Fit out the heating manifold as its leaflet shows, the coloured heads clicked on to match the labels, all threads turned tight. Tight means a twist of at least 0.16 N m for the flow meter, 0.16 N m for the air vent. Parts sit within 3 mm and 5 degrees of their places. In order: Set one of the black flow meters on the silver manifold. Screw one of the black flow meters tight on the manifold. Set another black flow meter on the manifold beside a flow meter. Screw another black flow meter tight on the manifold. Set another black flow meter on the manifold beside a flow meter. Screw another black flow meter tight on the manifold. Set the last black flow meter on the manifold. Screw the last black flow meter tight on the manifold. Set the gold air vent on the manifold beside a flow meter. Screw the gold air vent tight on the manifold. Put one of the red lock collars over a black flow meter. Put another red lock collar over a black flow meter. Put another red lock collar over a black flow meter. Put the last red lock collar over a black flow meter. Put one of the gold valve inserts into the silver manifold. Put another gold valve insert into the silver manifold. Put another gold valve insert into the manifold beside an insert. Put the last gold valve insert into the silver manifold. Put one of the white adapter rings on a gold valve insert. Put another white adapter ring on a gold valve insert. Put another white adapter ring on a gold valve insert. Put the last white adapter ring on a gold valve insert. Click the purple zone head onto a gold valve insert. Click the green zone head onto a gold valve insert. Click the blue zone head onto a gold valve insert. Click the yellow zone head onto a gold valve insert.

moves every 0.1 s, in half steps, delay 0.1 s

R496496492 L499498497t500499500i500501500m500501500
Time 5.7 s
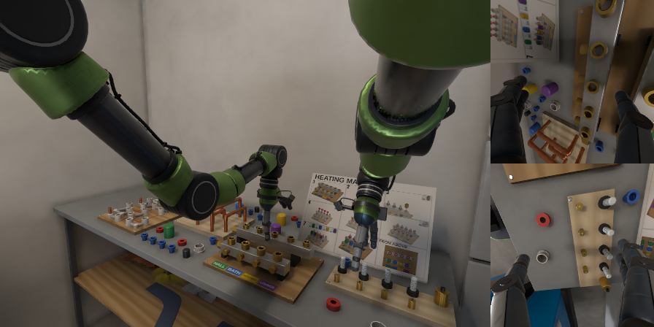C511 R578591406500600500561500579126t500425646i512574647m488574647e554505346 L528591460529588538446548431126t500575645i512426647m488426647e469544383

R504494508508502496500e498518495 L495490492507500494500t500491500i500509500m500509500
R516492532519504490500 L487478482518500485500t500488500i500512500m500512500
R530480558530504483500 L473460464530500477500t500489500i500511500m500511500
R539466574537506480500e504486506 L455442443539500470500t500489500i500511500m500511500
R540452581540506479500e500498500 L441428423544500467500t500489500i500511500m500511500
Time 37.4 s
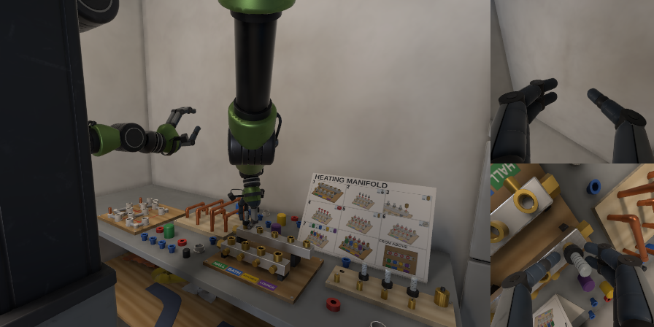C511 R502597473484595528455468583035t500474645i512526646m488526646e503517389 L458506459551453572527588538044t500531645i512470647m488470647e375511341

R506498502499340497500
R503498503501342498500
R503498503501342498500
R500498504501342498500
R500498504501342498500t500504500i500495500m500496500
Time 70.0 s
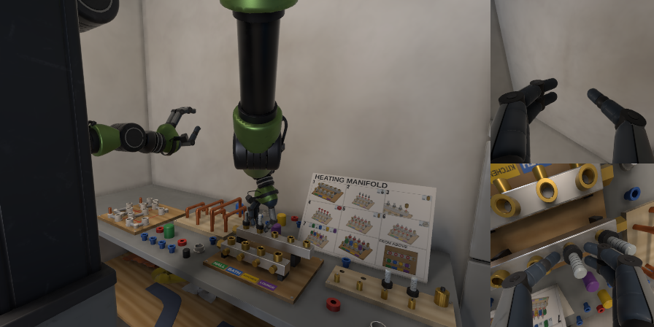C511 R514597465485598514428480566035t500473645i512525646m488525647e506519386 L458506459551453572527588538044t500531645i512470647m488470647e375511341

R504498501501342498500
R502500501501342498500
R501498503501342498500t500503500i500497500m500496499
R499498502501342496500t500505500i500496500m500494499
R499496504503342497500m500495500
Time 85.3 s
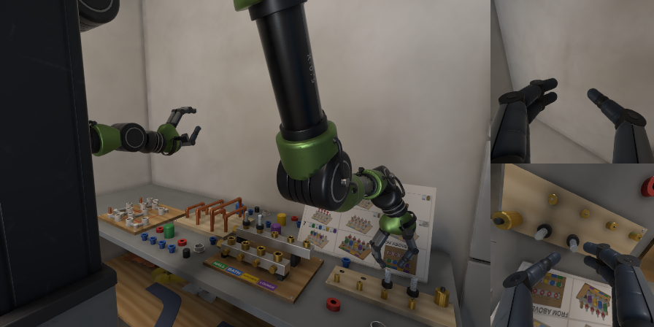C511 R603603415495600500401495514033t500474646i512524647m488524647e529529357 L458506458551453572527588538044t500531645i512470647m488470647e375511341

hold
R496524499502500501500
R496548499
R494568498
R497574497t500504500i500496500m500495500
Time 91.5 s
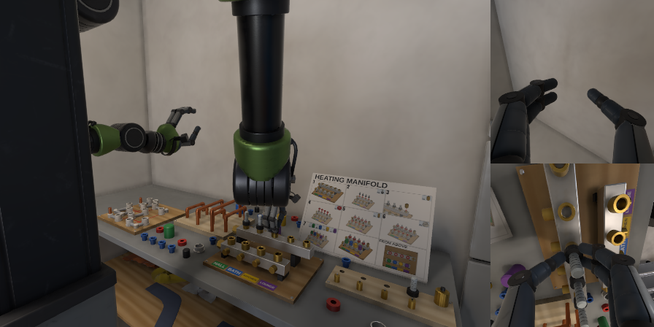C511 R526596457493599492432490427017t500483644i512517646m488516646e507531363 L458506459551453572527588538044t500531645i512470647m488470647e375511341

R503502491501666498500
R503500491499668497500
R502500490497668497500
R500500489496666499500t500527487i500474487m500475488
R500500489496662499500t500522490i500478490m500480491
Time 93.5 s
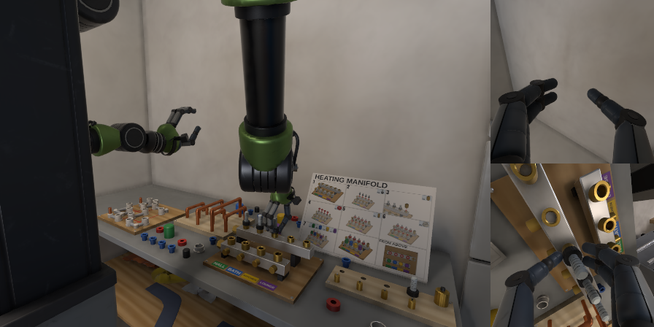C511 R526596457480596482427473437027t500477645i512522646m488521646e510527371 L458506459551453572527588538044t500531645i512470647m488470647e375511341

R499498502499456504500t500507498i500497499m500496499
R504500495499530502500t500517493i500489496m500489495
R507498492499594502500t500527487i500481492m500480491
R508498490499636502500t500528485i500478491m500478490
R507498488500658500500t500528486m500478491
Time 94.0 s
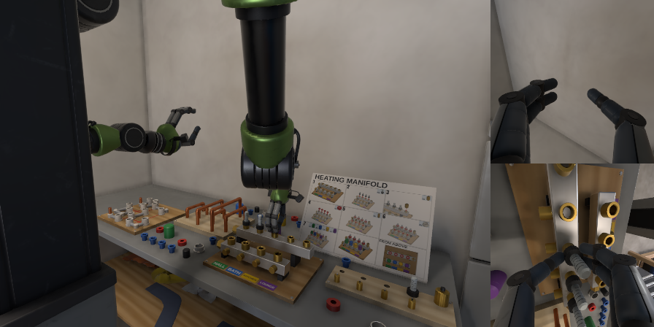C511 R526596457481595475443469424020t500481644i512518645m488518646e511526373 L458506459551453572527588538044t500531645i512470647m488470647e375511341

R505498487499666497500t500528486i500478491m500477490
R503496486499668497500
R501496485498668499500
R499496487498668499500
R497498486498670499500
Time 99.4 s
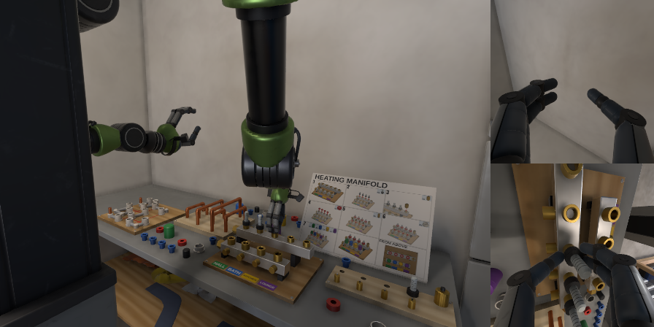C511 R527596457485595472455468417023t500479645i512519646m488520647e511526374 L458506459551453572527588538044t500531645i512470647m488470647e375511341

R508498490500638500500t500518492i500486495m500482493
R506498489500658500500t500520492i500485495m500481493
R505498487501666498500
R504498489499668497500t500523489i500483493m500479491
R502498488499668497500t500525488i500481492m500477490
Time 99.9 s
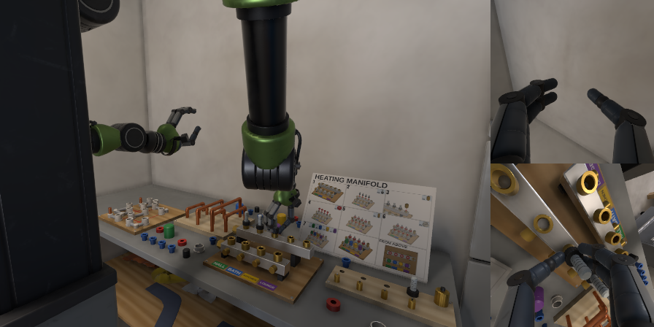C511 R527597456469595492409468473019t500482644i512517645m488519646e511527372 L458506459551453572527588538044t500531645i512470647m488470647e375510341

R500498489498668499500
R500498489498666499500
R497498490498666499500t500523489i500482492
R496498492498666499500
R496498494498668499500
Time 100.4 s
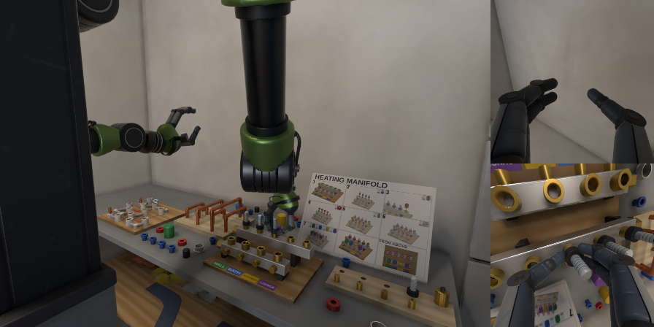C511 R526597456479595524436468570018t500482644i512517645m488519646e511528371 L458506459551453572527588538044t500531645i512470647m488470647e375511341

R495498496500668500500
R495498496499668502500
R496498499499668502500
R497498501499668502500
R497498501499668502500
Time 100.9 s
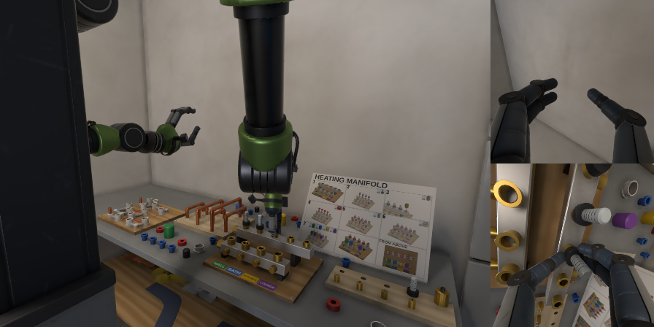C511 R525597456512595529535468588018t500482644i512517645m488518646e510528371 L457506459551453572527588538044t500531645i512470647m488470647e375511341

R499498502501662503500t500517493i500487495m500483494
R500498500501628503500t500506498i500496499m500494498
R501498498501586503500t500499500i500501500m500501500
R501498496501546503500t500499500i500502500m500503500
R500498494t500498500i500504500m500504500
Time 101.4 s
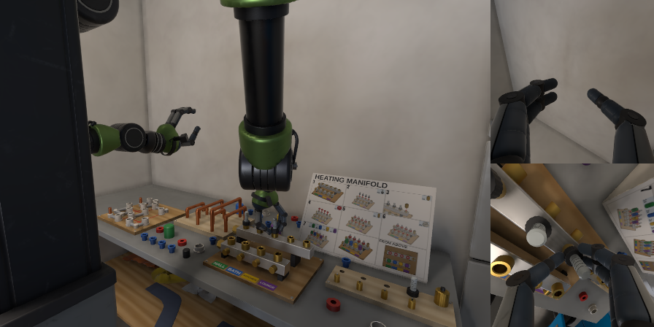C511 R525597457530595508591469528020t500480644i512517646m488518646e510527372 L458506459551453572527588538044t500531645i512470647m488470647e375511341

Rt500497500i500504500m500504500
Rt500495500i500506500m500505500
Rt500494501i500507500
Rt500497501i500504500
hold
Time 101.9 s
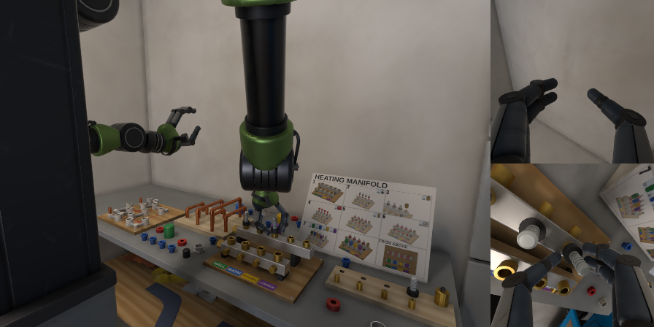C511 R525597456530595504594470515031t500475644i512523646m488524646e510527372 L458506458551453572527588538044t500531645i512470647m488470647e375511341

Rm500501500
R500498500
R500498500
hold
R498498499
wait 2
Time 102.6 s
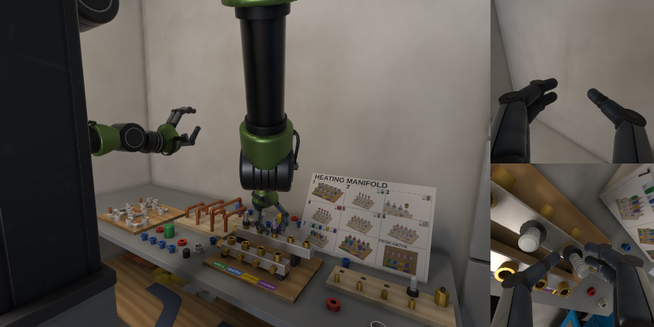C511 R525597456530595504594470515036t500473645i512526646m488526646e510527372 L458506459551453572527588538044t500531645i512470647m488470647e375511341

R501500496501454498500
R503500493501408498500
R504500489501370498500
R504498489500354500500
R505498491499348502500
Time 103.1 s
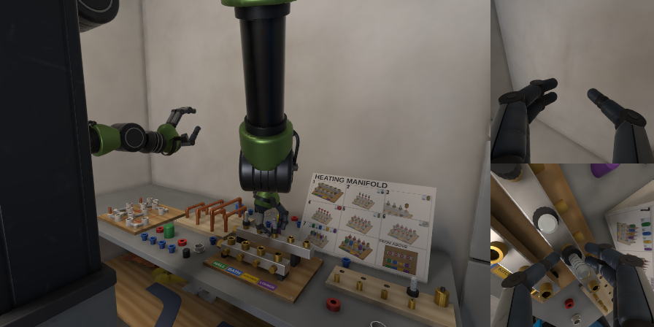C511 R526597456528595515583468547036t500473645i512526646m488526646e510527371 L458506459551453572527588538044t500531645i512470647m488470647e375511341

R505498491497344501500
R505500493497344501500
R507500494498344499500
R506498496498344499500
R508498496498344499500
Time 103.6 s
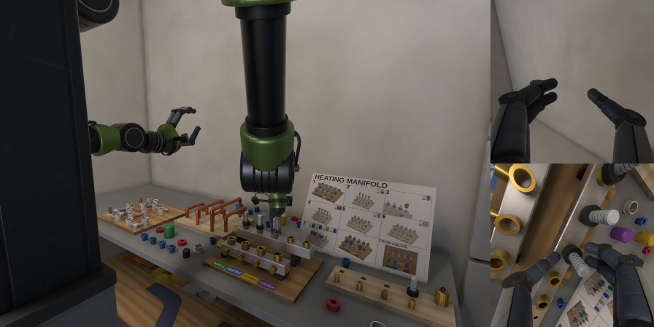C511 R527597456498595532493468595036t500473645i512526646m488526646e511527371 L458506459551453572527588538044t500531645i512470647m488470647e375511341

R507498498499344497500
R506498500499344497500
R506498502501344498500
R505498504501344498500
R502498505501344498500
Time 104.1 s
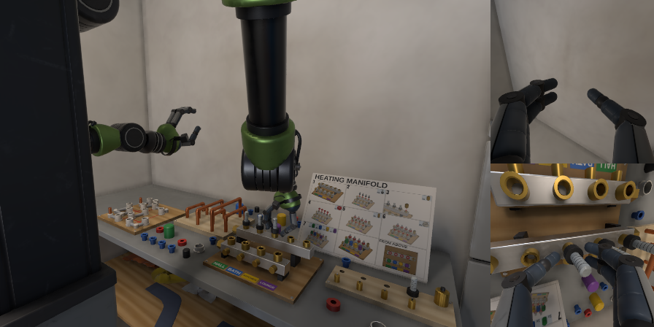C511 R527597456471595514415468542036t500473645i512526646m488526646e511527372 L458506459551453572527588538044t500531645i512470647m488470647e375511341

R502498505501344498500t500503500i500497500m500496500
R498498506501344498500t500504500m500495500
R499498504501344498500t500504500i500496500
R496498505503344499500t500504500i500496500m500495500
R496500505503354499500t500504500m500496500
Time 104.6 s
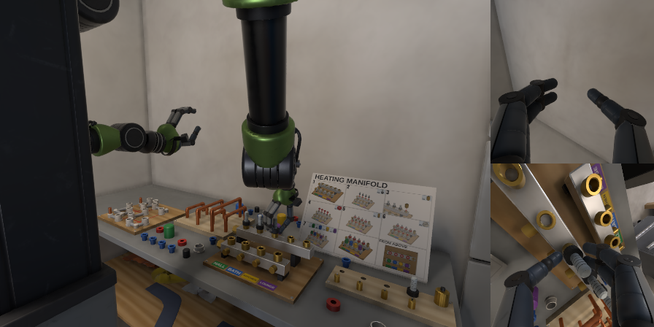C511 R527597457471595485416468456029t500477645i512524646m488522646e511526374 L458506459551453572527588538044t500531645i512470647m488470647e375511341

R499500504503400499500t500504500i500496500
R502498501503458499500t500499500m500501500
R504498495503534499500t500505498i500496499m500495498
R507498492503596499500t500517493i500487496m500484495
R508498490500638500500t500522490i500484494m500481493
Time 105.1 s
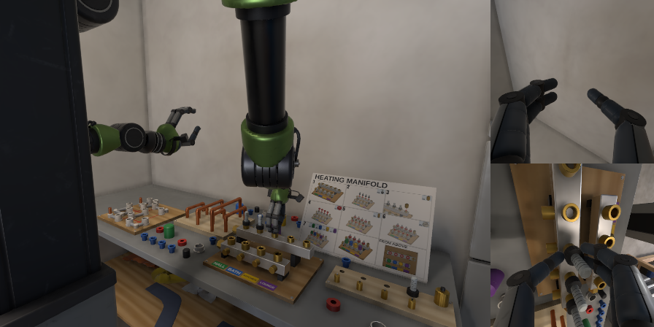C511 R527597457483595474448469421023t500480645i512520646m488520646e511526374 L458506459551453572527588538044t500531645i512470647m488470647e375511341

R508498490500658500500
R506498489500666500500t500522490i500485494m500481492
R502498488499668497500t500523489i500483493m500479491
R500498489499668497500t500525487i500481492m500477490
R500498489499668497500
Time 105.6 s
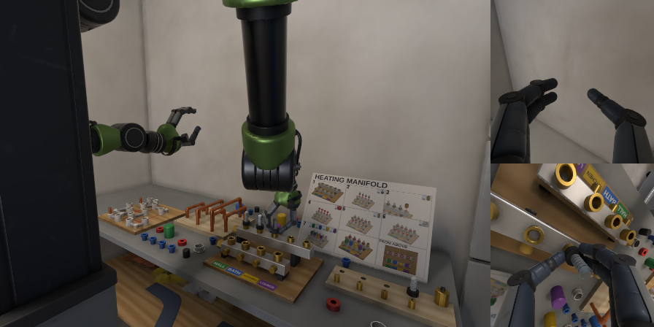C511 R527597456468595502405468505019t500482644i512518645m488519646e511527372 L458506459551453572527588538044t500531645i512470647m488470647e375510341

R497498490498666499500t500525488
R496498492498666499500
R494496493498666499500
R493496495500668500500
R493498497500668500500
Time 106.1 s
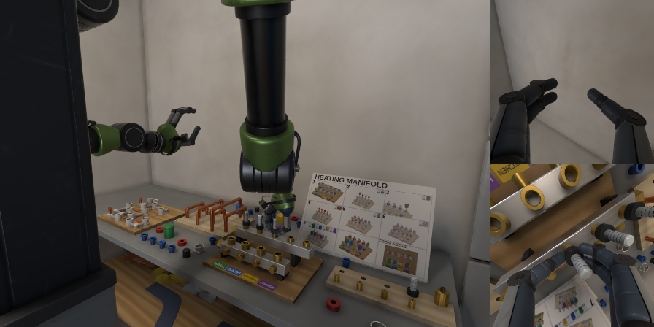C511 R526597456485595528453469583018t500483643i512518645m488519646e511527371 L458506458551453572527588538044t500531645i512470647m488470647e375511341

R494498500499668502500
R495498502499668502500
R494496504499668502500
R496498505501668503500
R498498506501662503500t500519492i500486495m500482493
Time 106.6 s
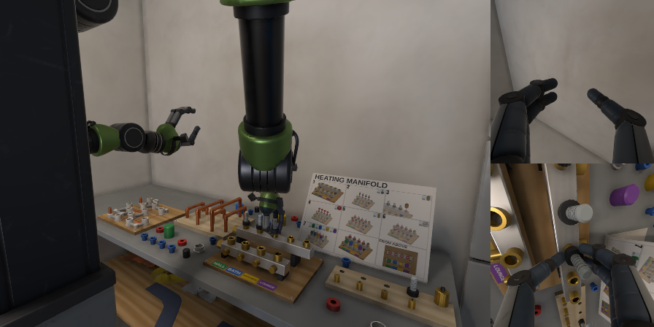C511 R525597456522595523561469572018t500482643i512518645m488518646e510527371 L457506459551453572527588538044t500531645i512470647m488470647e375511341

R499498504501628503500t500507497i500495498m500494498
R499498502501586503500t500499500i500501500m500501500
Rt500498500i500502500m500502500
R501498498504520501500t500498500i500504500m500503500
Rt500497500i500504500m500504500
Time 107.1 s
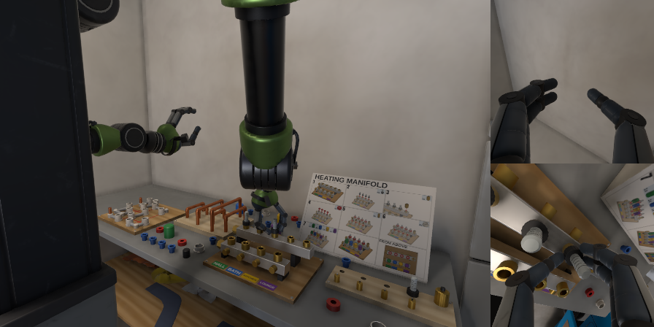C511 R525597456531595504593469518023t500480644i512519646m488520646e510527373 L458506459551453572527588538044t500531645i512470647m488470647e375511341

hold
hold
Rt500499500i500502500m500503500
R500498500500492500500t500498501i500502501
R501498496500454500500t500497501i500503501
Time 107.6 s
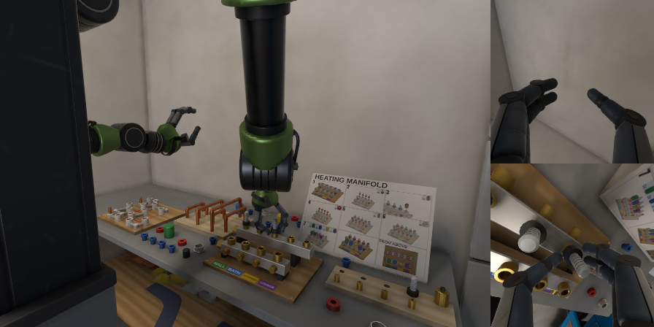C511 R525597456530595505594469515030t500477644i512523646m488525647e510527372 L458506459551453572527588538044t500531645i512470647m488470647e375511341

R503498493500410500500t500497501
R503498491500372500500
R503498491500354500500
R503498491500348500500
R505500491500346500500
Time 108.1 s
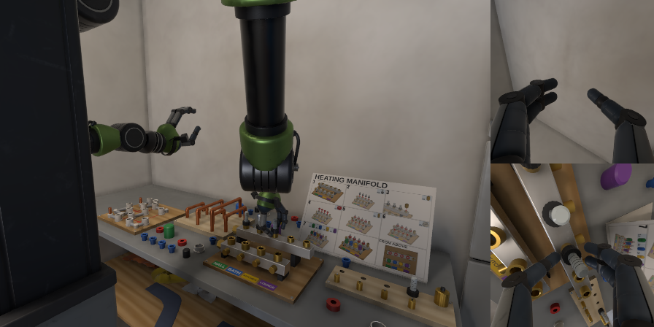C511 R526597456522595523565468569035t500474645i512526647m488526647e510527371 L458506459551453572527588538044t500531645i512470647m488470647e375511341

R505500491498346499500t500499500
R507500494498344499500
R506498496498344499500
R507498498498344499500
R507498498498344499500
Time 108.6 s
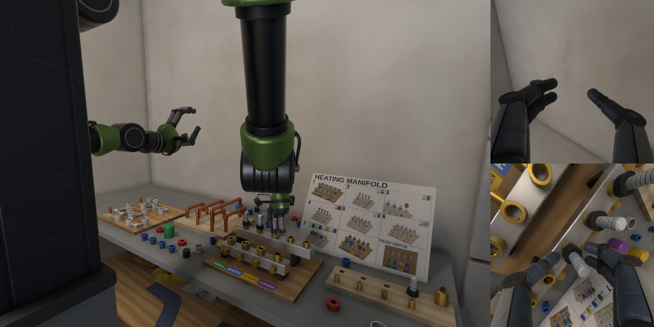C511 R527597456491595531474468591036t500473645i512526647m488526647e511527371 L458506459551453572527588538044t500531645i512470647m488470647e375511341

R506498500499344497500
R506498502499344497500
R505498504501344498500
R502498505501344498500
R502498505501344498500t500503500i500496500m500496500
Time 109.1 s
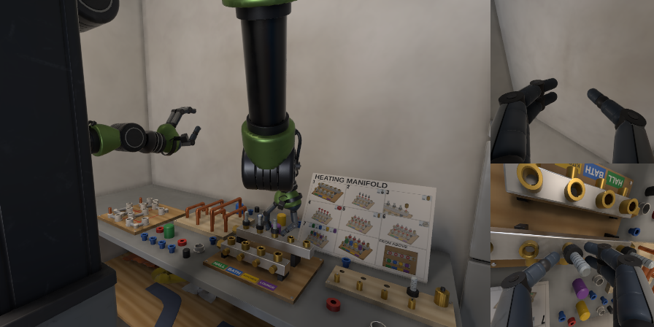C511 R527597457469595508408468524036t500473645i512526647m488526647e511527372 L458506459551453572527588538044t500531645i512470647m488470647e375511341

R500498504501344498500t500504500i500495500m500495500
R499498504501344496500i500495500
R496500505503344499500t500504500i500495500m500495500
R496500505503354499500t500504500i500496500m500496500
R499498504503398499500
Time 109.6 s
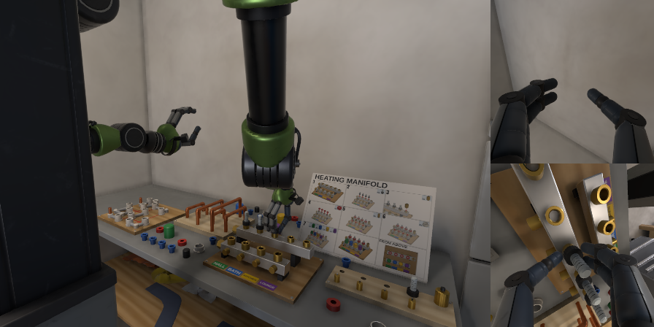C511 R527597457478595477433468433026t500478645i512520647m488520647e511526374 L458506459551453572527588538044t500531645i512470647m488470647e375511341

R502498501503458499500t500504499i500496499m500496499
R505498498503536499500t500516494i500486495m500486495
R507498492502598501500t500526487i500477490m500478490
R508498490502638501500t500524488
R508498490500658500500t500519491i500482493m500481493
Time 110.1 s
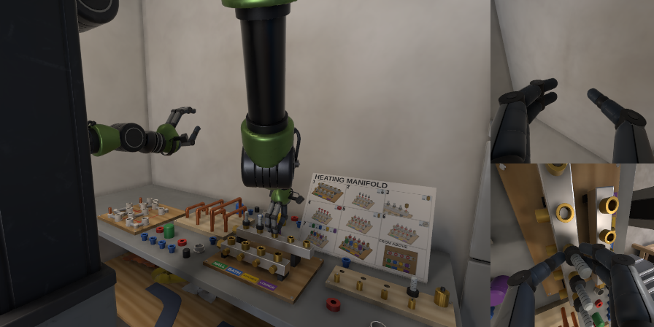C511 R527597457478595477435469431019t500482644i512518646m488518646e511526374 L458506459551453572527588538044t500531645i512470647m488470647e375511341

R506496489498664499500t500514495i500486495m500485495
R504496489499668497500t500515495i500485495m500484495
R502496488499668497500t500518493i500483494m500482494
R500498489499668497500t500520491i500482493m500481492
R499498491498668499500
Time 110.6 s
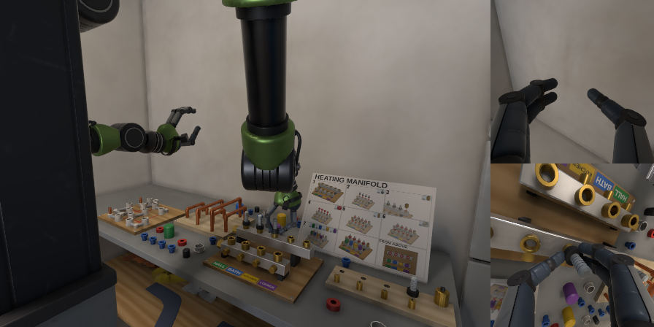C511 R527597456470595509409469526019t500482644i512517646m488518647e511527372 L458506459551453572527588538044t500531645i512470647m488470647e375510341

R496498492498668499500t500518492i500484494m500483493
R496498494500668500500t500517493i500485494m500484494
R493498495500666500500m500485494
R493498497499666502500t500516494i500486495
R494498500499666502500
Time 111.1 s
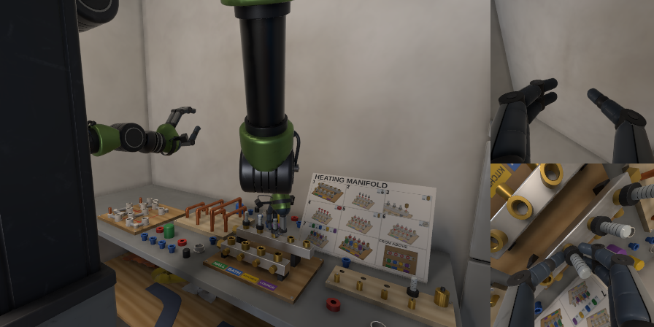C511 R526597456495595531483468593019t500481644i512517646m488518647e510528371 L458506458551453572527588538044t500531645i512470647m488470647e375511341

R493498502499668502500
R495498502499668502500
R496498505501668503500
R496498505501662503500t500513495i500490496m500489496
R497498503501628503500t500504499i500497499m500496499
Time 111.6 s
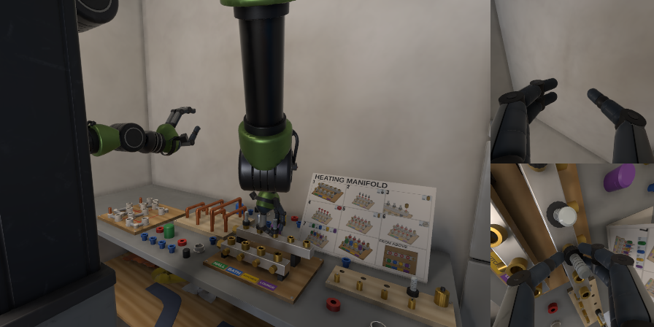C511 R525597456524595521569469565019t500481644i512517646m488517646e510527372 L457506459551453572527588538044t500531645i512470647m488470647e375511341

R499498502501586503500t500499500i500501500m500501500
R500498500t500498500i500502500m500502500
R500498500504520501500t500497500i500503500m500503500
Rt500497500i500504500m500504500
Rt500494501i500508500m500506500
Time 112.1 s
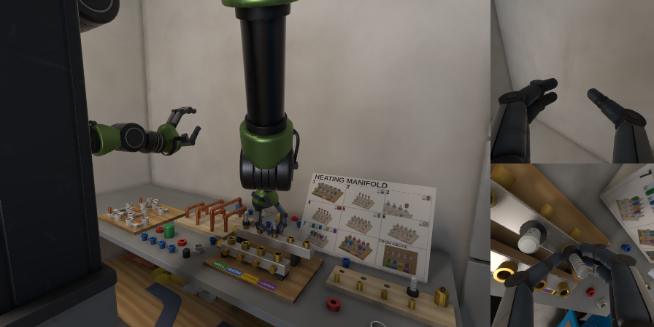C511 R525597456530595504594469515026t500477644i512520647m488520647e510527373 L458506459551453572527588538044t500531645i512470647m488470647e375511341

Ri500506500
Rt500498501m500504500
R499500497500492500500
R502500494500454500500
R503498493501410498500
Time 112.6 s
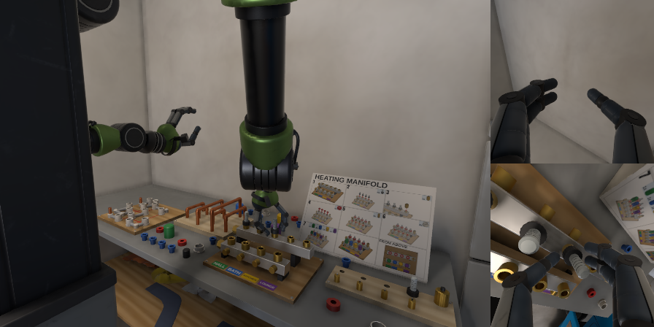C511 R525597457530595505594469517036t500473646i512526647m488526647e510527372 L458506459551453572527588538044t500531645i512470647m488470647e375511341

R503498491501372498500t500499500
R503498491500354500500
R503498491498348499500
R505498491497346501500
R505500491497346501500
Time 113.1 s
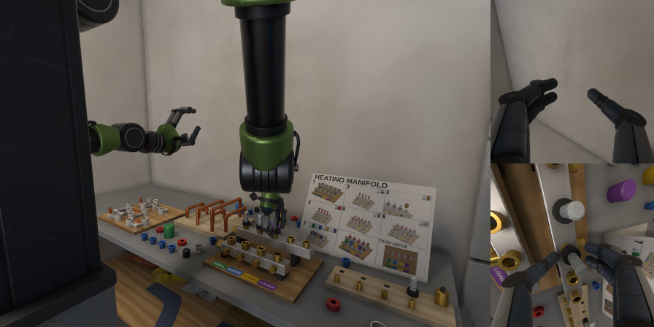C511 R526597456517595527549468581037t500472646i512526647m488526647e510527371 L458506459551453572527588538044t500531645i512470647m488470647e375511341

R507500494498344499500
R506500496498344499500
R507498498498344499500
R507498498498344499500
R506498500499344497500
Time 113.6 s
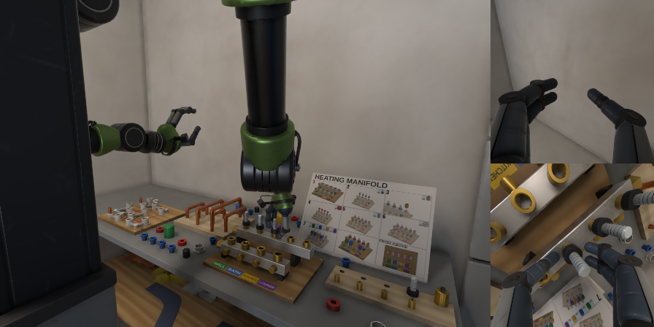C511 R527597456485595528456468584037t500472646i512526647m488526647e511527371 L458506459551453572527588538044t500531645i512470647m488470647e375511341

R506498502501344498500
R505498504501344498500
R503498503501344498500
R502498505501344498500t500504500i500496500m500495500
R500498504501344498500t500512500i500489500m500489500
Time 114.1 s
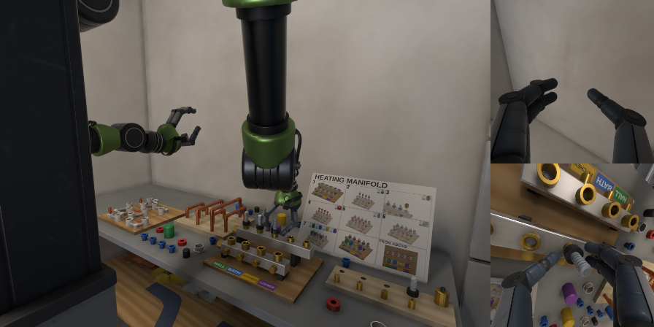C511 R527597457468595505406468514037t500472646i512526647m488526647e511526373 L458506459551453572527588538044t500531645i512470647m488470647e375511341

R498498506501344498500t500508497i500494498m500493498
R496498505503344499500t500502500i500498500m500497500
R496498505503354499500t500506498i500494498m500495498
R499498504504398500500t500519493i500485495m500485495
R502498501503456499500t500530485i500476490m500476490
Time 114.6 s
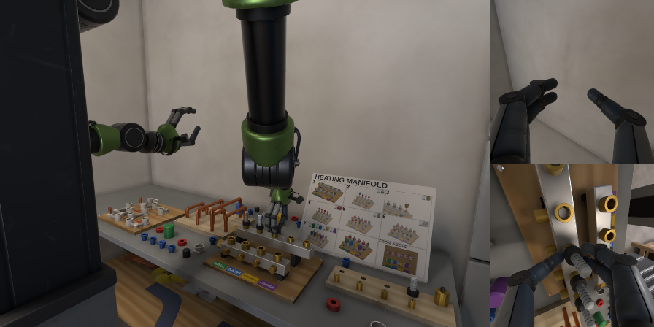C511 R527597457482595473447468422022t500480645i512520646m488519646e511526375 L458506459551453572527588538044t500531645i512470647m488470647e375511341

R505498498503526499500t500530483i500474489m500473488
R507498494500580500500t500529484
R507496492500616500500t500528485
R508496490500632500500t500525487i500477490m500475489
R506496489501636498500t500520491i500482493m500480492
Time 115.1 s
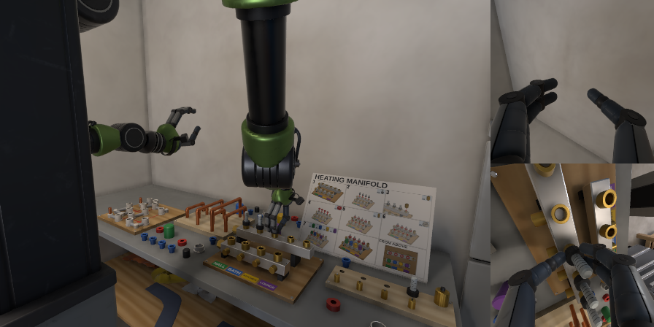C511 R527597457476595480428468439018t500483644i512518646m488519646e511526374 L458506459551453572527588538044t500531645i512470647m488470647e375511341

R504498489501638498500i500481493m500479492
R502498490501638498500t500519492i500483494m500480493
R502498490500638500500
R501498492498638499500t500521491i500482493m500479492
R499498491498632499500t500524489i500479492m500477490
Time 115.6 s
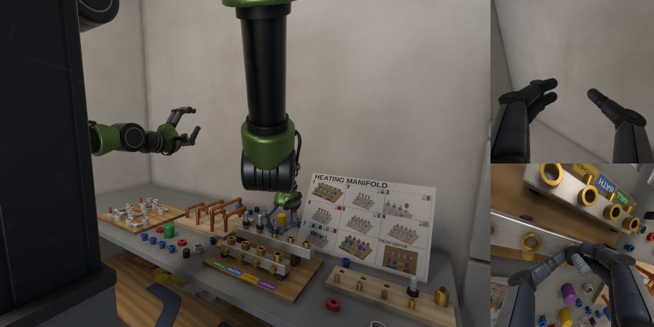C511 R527597456470595508407469520019t500483644i512518646m488519647e511527372 L458506458551453572527588538044t500531645i512470647m488470647e375510341

R500498494498598499500t500527486i500477490m500474488
Rt500528485i500477490m500472487
Rt500527486m500470486
Ri500480491m500469485
hold
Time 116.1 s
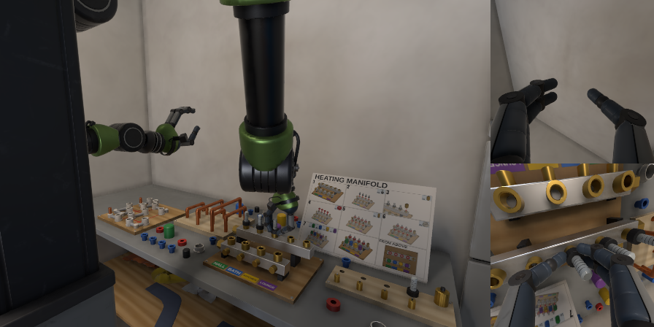C511 R526597455477595520428470562017t500484643i512515645m488521647e511527371 L457506458551453572527588538044t500531645i512470647m488470647e375511341

hold
R507498505502496501500t500520491i500485494m500476490
R506498507502488501500t500507497i500495498m500491497
Rt500499500i500501500m500501500
Rt500498500i500502500m500502500
R507498505502496501500t500497500i500503500m500503500
